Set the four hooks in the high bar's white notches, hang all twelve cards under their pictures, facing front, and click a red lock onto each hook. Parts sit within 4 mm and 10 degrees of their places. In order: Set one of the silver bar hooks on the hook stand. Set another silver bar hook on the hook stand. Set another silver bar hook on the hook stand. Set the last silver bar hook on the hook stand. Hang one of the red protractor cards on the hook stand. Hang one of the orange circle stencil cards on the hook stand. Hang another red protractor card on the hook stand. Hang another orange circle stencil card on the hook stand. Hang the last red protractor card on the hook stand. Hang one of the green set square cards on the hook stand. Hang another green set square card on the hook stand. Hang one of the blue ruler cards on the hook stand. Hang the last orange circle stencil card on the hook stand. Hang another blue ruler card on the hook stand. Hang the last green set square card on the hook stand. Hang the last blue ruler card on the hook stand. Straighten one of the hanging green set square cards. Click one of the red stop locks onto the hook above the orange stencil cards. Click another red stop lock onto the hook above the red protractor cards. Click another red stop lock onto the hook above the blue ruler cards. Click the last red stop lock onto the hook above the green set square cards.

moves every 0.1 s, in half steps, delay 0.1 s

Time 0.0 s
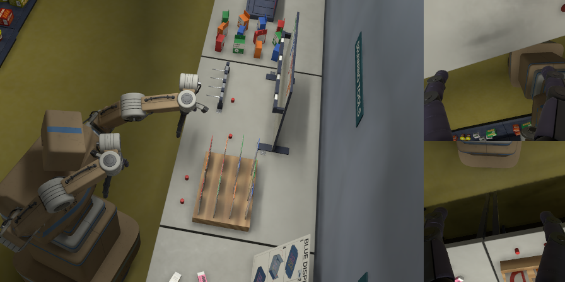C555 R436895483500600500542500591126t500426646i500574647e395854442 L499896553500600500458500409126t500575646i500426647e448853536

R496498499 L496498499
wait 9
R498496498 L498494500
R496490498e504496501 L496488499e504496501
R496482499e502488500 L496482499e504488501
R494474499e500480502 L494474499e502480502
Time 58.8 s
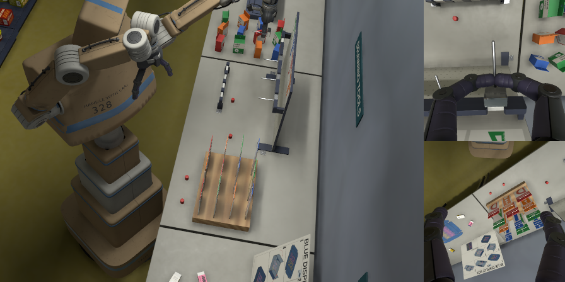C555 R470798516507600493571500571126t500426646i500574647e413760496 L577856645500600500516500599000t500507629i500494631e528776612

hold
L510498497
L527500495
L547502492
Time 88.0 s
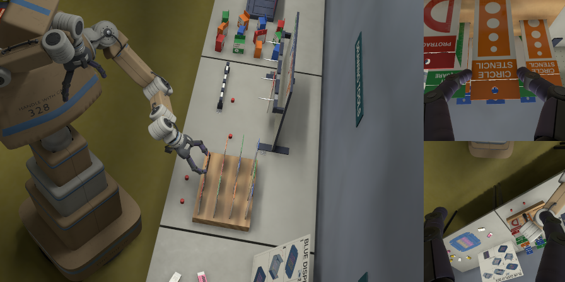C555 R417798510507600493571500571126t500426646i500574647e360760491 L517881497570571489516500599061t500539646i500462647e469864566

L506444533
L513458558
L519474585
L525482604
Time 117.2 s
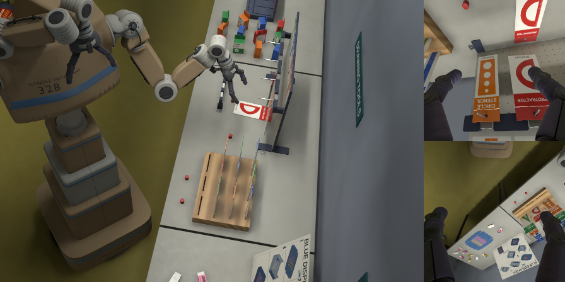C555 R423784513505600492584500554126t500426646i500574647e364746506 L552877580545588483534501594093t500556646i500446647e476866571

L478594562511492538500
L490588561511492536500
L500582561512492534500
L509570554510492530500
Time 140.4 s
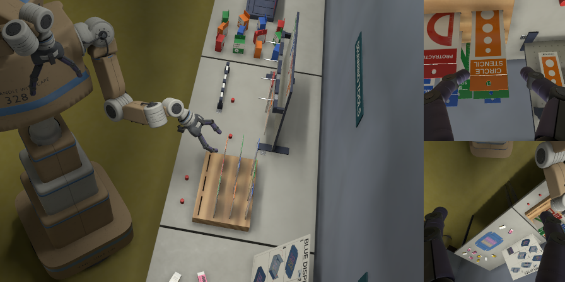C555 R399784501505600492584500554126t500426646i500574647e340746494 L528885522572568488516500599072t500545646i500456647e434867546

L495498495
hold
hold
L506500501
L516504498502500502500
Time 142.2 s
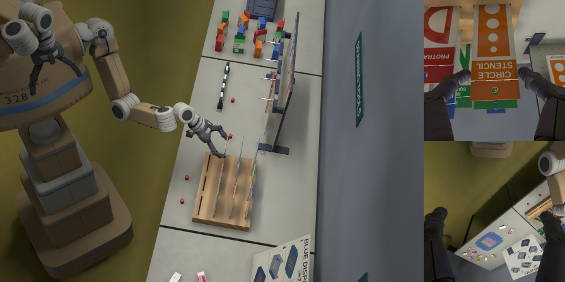C555 R399784501505600492584500554126t500426646i500574647e339746494 L536888519570571489515500599064t500540646i500460647e440863543

Lt500497499i500507499
Lt500493499i500513499
Lt500489499i500516498
hold
Lt500488499i500516498
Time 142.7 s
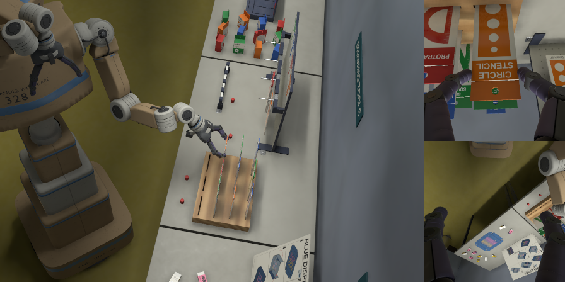C555 R399784501505600492584500554126t500426646i500574647e339746494 L536888519570571489515500599061t500539646i500462646e440863543

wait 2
L496484499
L496470499
L498452502
L498440502
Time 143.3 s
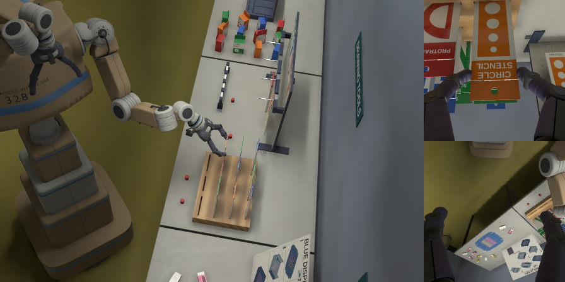C555 R399784501505600492584500554126t500426646i500574647e339746494 L536885519570571489515500599061t500539646i500461647e441862543

L501432506e532460468
L506434513e519446446
L520452535e513448449
L534470561e525462477
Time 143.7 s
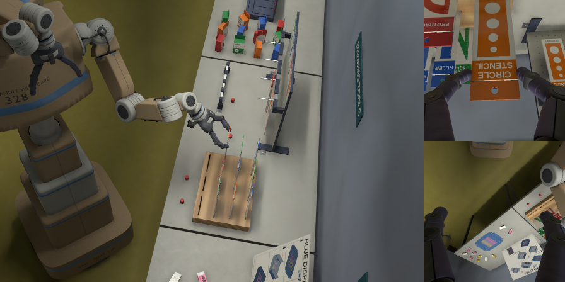C555 R399784501505600492584500554126t500426646i500574647e339746494 L538873521570571488516500599061t500539646i500461647e446855537

L547488587e542484516
L553500602e552506547
L551506607e551522571
L547510607e542532584
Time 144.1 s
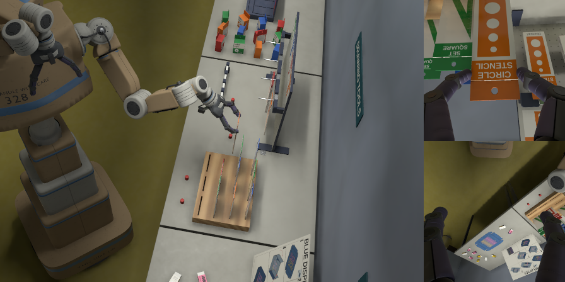C555 R399784501505600492584500554126t500426646i500574647e340746494 L548872539570571489516500599061t500539646i500461647e454851538

L543510606e530532583
L539510602e518524565
L528506578e509512538
L519504555e506504519
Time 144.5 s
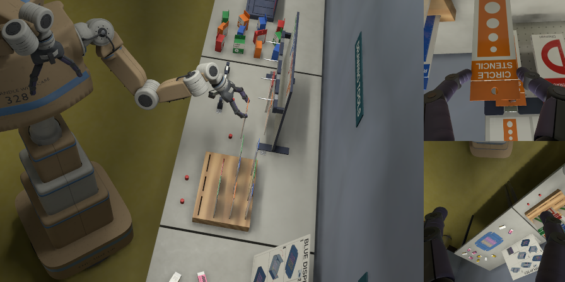C555 R399784501505600492584500554126t500426646i500574647e339746494 L558875560569571489516500599061t500539646i500461647e461857554

L508500529
hold
hold
hold
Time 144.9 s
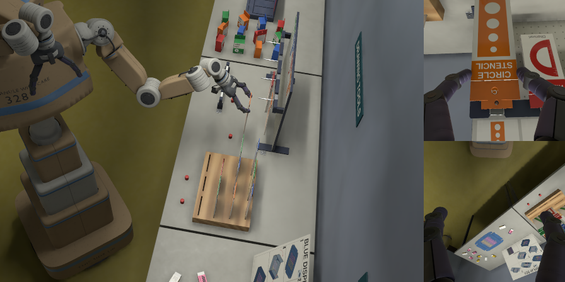C555 R399784501505600492584500554126t500426646i500574647e339746494 L560875565570571489516500599061t500539646i500461647e462857558

L500490502
L504484501e509496509
L512478500e514492514
L520476499
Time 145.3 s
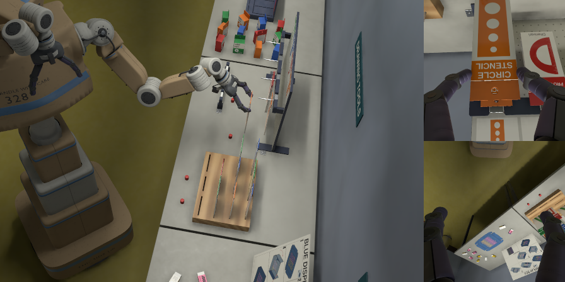C555 R399784501505600492584500554126t500426646i500574647e339746494 L561874565570571489515500599061t500539646i500461647e462857558

L529478498
L533484496
L539490493
L545492494
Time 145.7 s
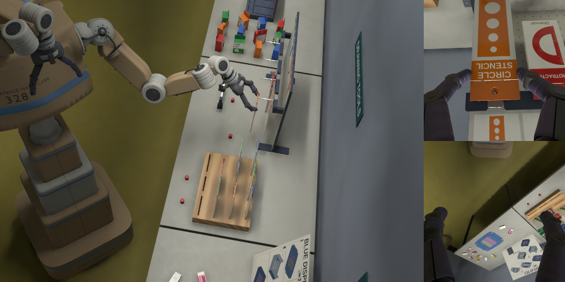C555 R399784501505600492584500554126t500426646i500574647e339746494 L568871564569571489515500599061t500539646i500461647e467853559

L543494494
L537494495
L525494495
L512494498
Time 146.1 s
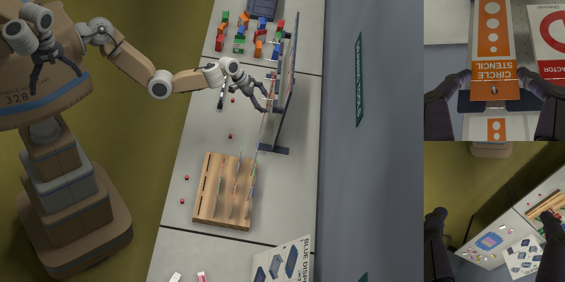C555 R399784501505600492584500554126t500426646i500574647e339746494 L577871563569571489515500599061t500539646i500461647e473845558

hold
hold
hold
hold
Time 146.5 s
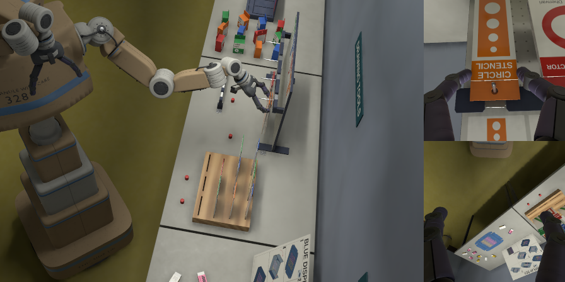C555 R399784501505600492584500554126t500426646i500574647e339746494 L578871562570571489515500599061t500539646i500461647e474844558

Lt500492499i500513498
Lt500497500i500504500
Lt500501500i500499500
Lt500503500i500497500
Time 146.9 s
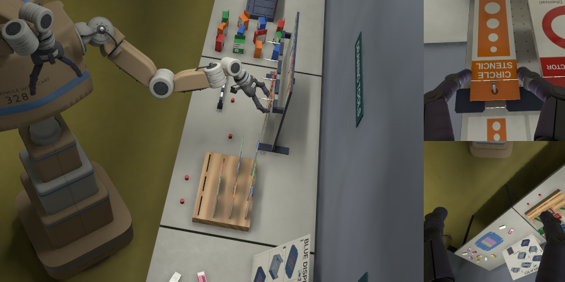C555 R399784501505600492584500554126t500426646i500574647e339746494 L578871562570571489515500599062t500539646i500461647e474844558

Lt500505500i500495500
Lt500507500i500494500
Lt500505500
Lt500502500i500498500
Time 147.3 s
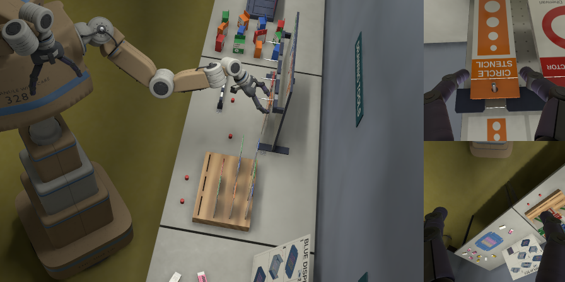C555 R399784501505600492584500554126t500426646i500574647e339746494 L578871562570571489515500599073t500545646i500456647e474844558

hold
L486494502
L471494502t500506500i500494500
L450496500t500507500i500493500
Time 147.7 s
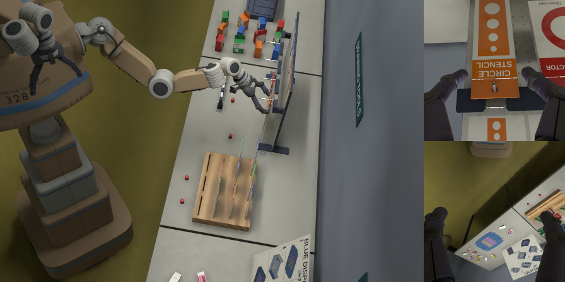C555 R399784501505600492584500554126t500426646i500574647e339746494 L577871563570571489516500599075t500546646i500454647e473844558

L431496491e464546497
L413498475e453556504
L402500459e453558522
L405506443e459550535
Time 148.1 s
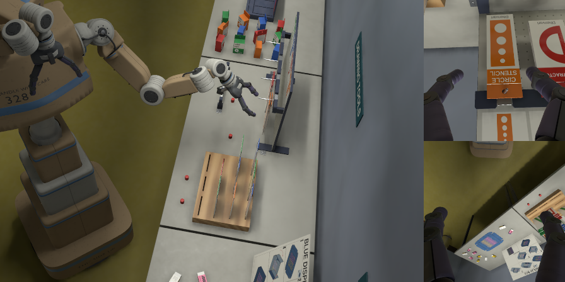C555 R399784501505600492584500554126t500426646i500574647e339746494 L563871559570570489515500599088t500553646i500448647e466854558

L411514428e470542548
L420518417e484528558
L423524409e500514564
L425524408e517496559
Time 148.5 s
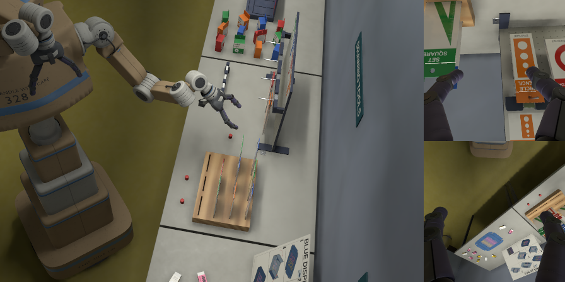C555 R399784501505600492584500554126t500426646i500574647e339746494 L545874544570570489515500599089t500553646i500448647e459863569

L427526408e530482546
L430528404e531476522
L436530403e523480491
L449530399e502494454
